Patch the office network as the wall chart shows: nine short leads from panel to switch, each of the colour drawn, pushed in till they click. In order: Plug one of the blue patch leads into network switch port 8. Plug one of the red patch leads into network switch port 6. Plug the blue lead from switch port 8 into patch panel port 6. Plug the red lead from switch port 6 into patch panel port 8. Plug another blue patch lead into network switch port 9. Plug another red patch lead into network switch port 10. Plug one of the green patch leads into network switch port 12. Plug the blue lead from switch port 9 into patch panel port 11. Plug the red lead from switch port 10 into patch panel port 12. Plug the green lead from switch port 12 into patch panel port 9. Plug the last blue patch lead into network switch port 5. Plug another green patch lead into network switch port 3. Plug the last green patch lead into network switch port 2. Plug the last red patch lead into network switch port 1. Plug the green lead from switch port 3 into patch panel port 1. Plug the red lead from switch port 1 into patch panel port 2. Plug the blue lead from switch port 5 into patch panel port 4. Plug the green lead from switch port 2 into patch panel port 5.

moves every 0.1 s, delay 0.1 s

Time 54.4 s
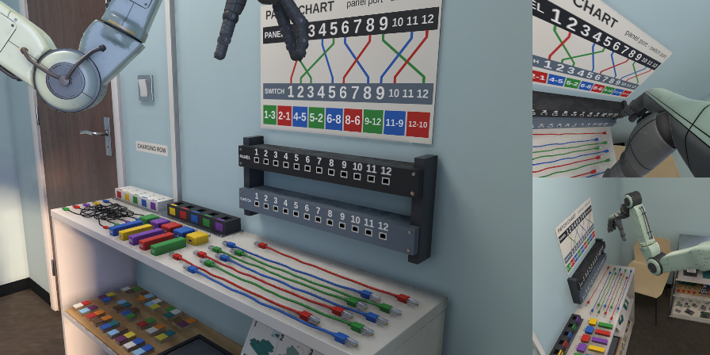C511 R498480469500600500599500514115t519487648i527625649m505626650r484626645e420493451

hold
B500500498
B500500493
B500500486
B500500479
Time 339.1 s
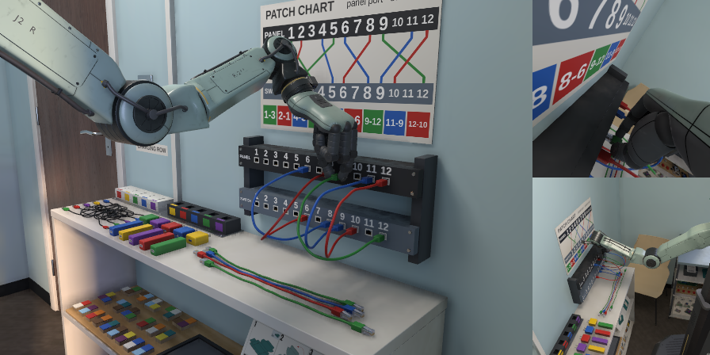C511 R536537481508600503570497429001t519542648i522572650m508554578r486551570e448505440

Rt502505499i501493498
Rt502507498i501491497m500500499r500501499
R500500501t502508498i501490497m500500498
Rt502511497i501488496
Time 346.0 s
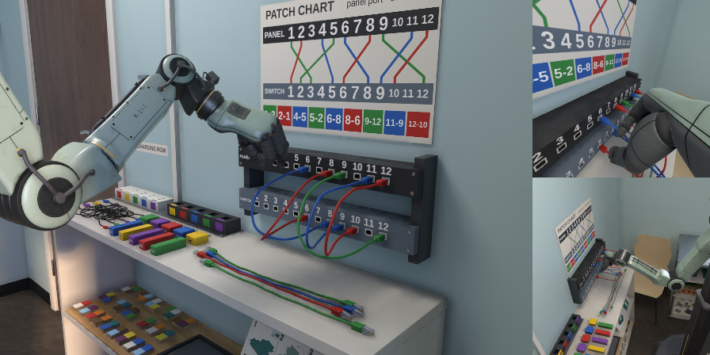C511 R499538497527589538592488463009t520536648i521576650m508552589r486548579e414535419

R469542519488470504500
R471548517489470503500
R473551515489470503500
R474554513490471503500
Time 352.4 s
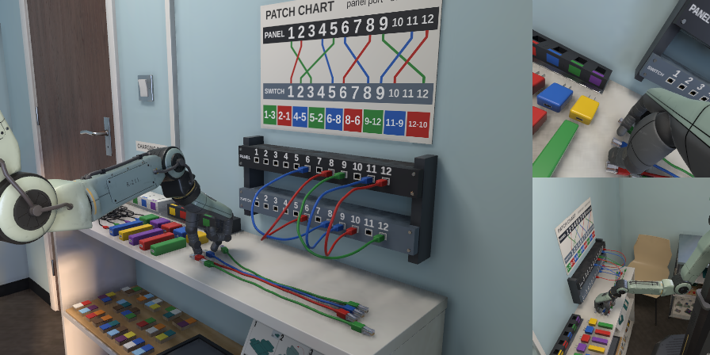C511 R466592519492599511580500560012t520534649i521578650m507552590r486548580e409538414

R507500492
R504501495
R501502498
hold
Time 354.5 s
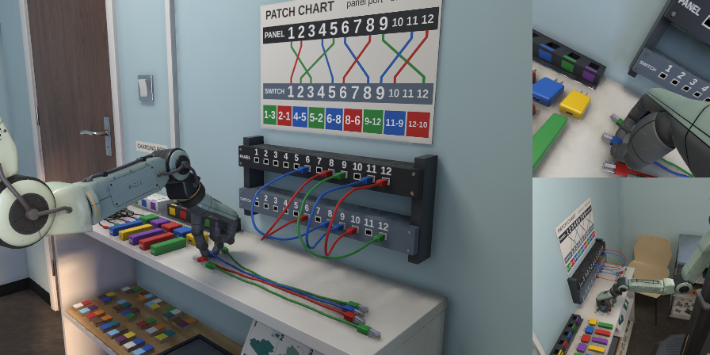C511 R468592516492599511580500560000t519542648i521570650m508552582r486549573e409538413

R500498500m500500496r500501497
R501493499500501500500
R503488498499505500500
R507485495498510500500t501508498i501492498m500501498r500501498
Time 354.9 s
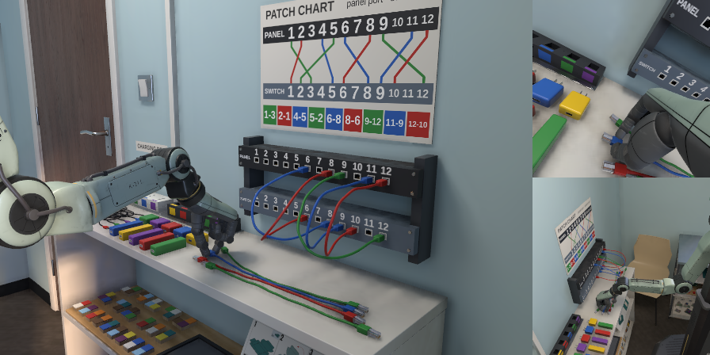C511 R469590516492599511581500559000t519542648i521570650m508553577r486550569e409538413

R511483492498515500500t502505499i501495499
R515484490498520501500m500501500r500501500
R517485488498524501500t501507498i501493498
R518486487498526500500t501509498i501491497
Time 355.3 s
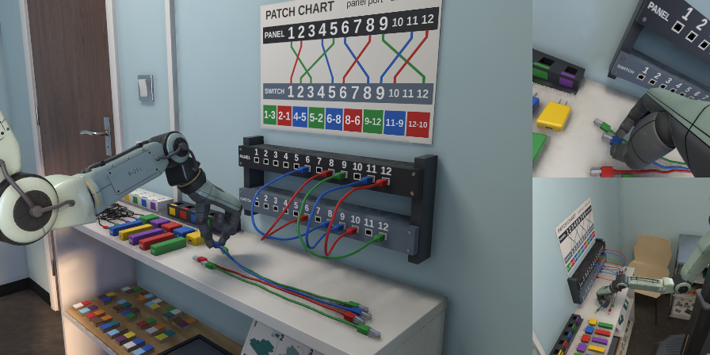C511 R474583512493599510593502536002t520542648i522571650m508554576r486551568e410537416

R517486487499527500500t501510497i501490497r500500499
R516485489499527500500t502511497i502489496m500500499
R515485490499527500500t502512496i502488496
R514485492500527499500
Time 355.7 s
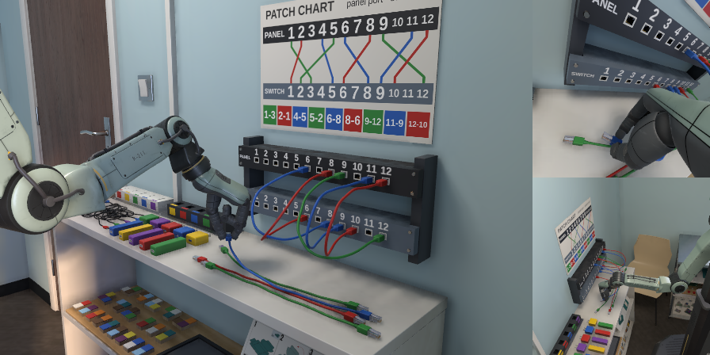C511 R481577506497599511600503497001t520542648i522570650m508554576r486551568e413534422

R513485493500528499500
R513484493499528498500
R515484492499527498500
R516486491499526498500
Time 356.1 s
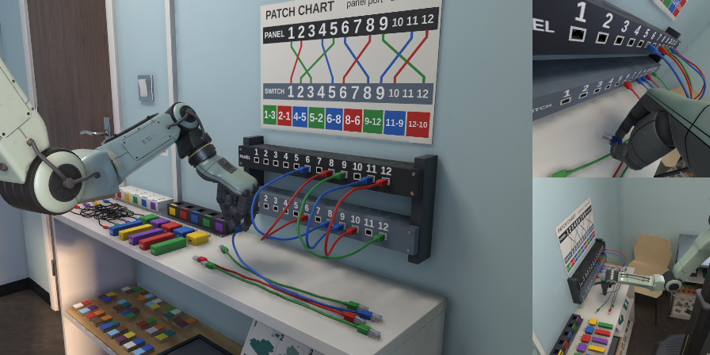C511 R487570503504599512590501456001t520542648i522570650m508554576r486551567e417528431

R518487491499525498500
R518490493499520498500
R517493496499514499500
R512497499500509499500t501510497i501490497
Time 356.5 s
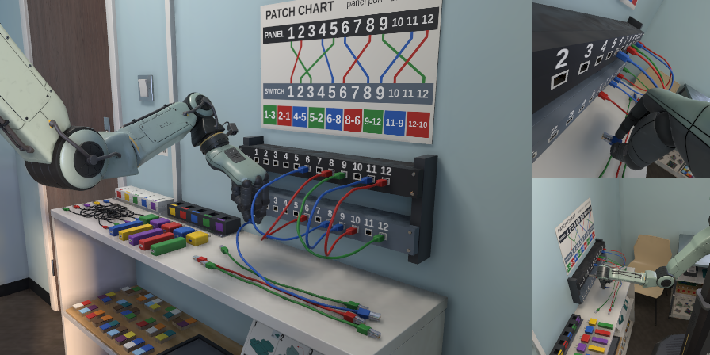C511 R495566499511599509571499429001t520542648i522570650m508554576r486551567e424521439

R507498502t501506498i501494498
R503499502t501505499i501495499m500500501r500500501
Rm500500502
Rr500499502
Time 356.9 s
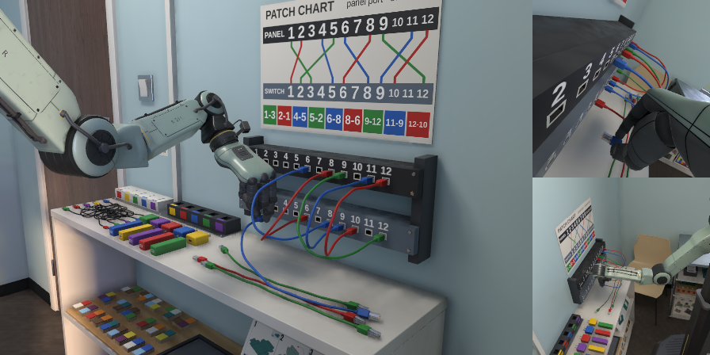C511 R498565500512599508567498425002t519542648i522570650m508554576r486551568e425519441

Rm500500502
hold
R502500502499501501500
R505500505497501502500
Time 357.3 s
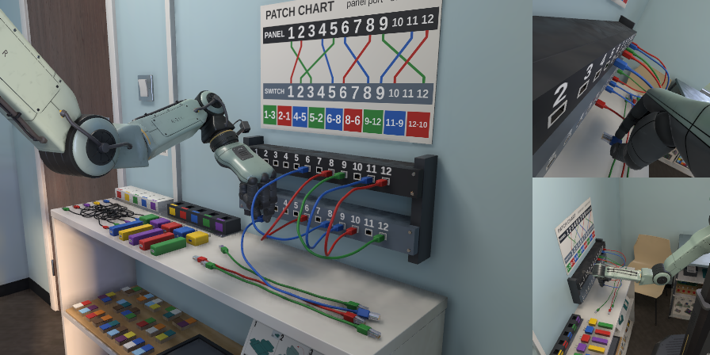C511 R499565500511599508566498425002t519542649i522571651m508554578r486550569e426518442

R508499507496501503500
R509499508495501503500
R506499506496501502500
hold
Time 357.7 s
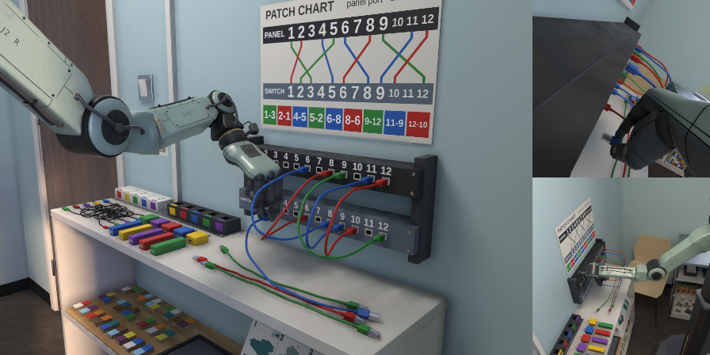C511 R502565503508600501565496424002t519542649i522571651m508554578r486550569e430510449

R500499500
hold
hold
R502500501
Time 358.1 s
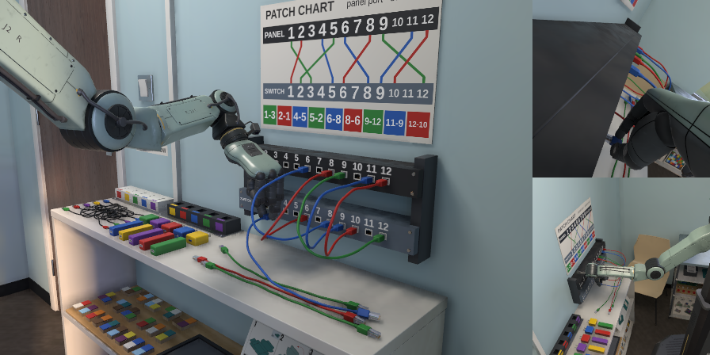C511 R502565503508600501565496424002t519542649i522571651m508554578r486550569e430510449

R503500503
R505499505
R506499506
R507499507
